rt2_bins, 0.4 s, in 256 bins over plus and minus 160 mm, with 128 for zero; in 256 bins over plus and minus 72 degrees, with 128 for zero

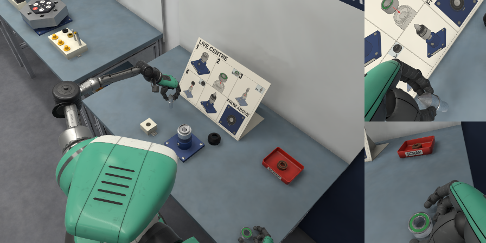R 374 -215 25, 10 76 -64, 99 -13 -1, 37, tips 15 11 124, 15 83 125, 6 44 75, -10 40 66, -21 39 60. L 563 426 106, 0 1 -100, -91 41 0, 18, tips 14 -29 124, 23 -61 125, 6 -62 125, -10 -43 56, -22 -42 51. Base. Camera -60 -335 1170, 42 46 -78, 74 -68 0

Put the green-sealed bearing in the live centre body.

0 129 130 123 128 128 128 155 128 128 128 128 128 128 128 128 128 128 128 128 128 128 128 128 128 128 128 128 128 248 128 128 128 128 128 128 128 128 128 128 128 128 128 128 128 128 128 128
